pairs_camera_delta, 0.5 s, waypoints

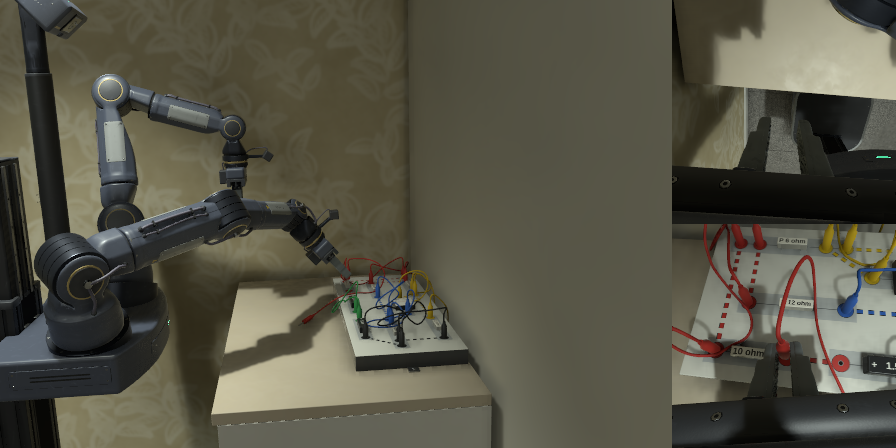R 25 132 1764, 65 70 31, 27 18 -95, 11. L -261 -35 1739, 5 98 20, 9 19 -98, 25. Base. Camera 1371, -3 -98 -20

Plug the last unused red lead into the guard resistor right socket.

R: position x=+0 y=+10 z=+2 rotation rx=+0.1 ry=+0.1 rz=+0.1 grip=-11 | L: position x=+0 y=+0 z=+0 rotation rx=+0.2 ry=+0.2 rz=-0.2 | base forward=+0 left=+0 turn_left=+0.0
